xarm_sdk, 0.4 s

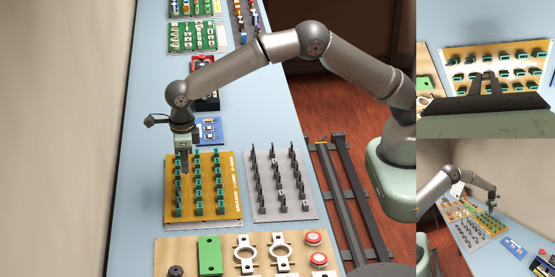R 676 78 905, -1 0 -100, 1 -100 0, 19. Base. Camera 632 1659 1984, -1 -85 -53, -100 4 -4
arm.set_servo_cartesian([676.5, 77.8, 904.6, 179.9, 0.5, 0.5])
arm.set_gripper_position(145)
base.move(0.0, 0.0, 0.0)

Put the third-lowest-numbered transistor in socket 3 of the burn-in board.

arm.set_servo_cartesian([700.0, 71.0, 891.6, 179.9, 0.1, 0.4])
arm.set_gripper_position(0)
base.move(0.0, -0.1, 0.0)
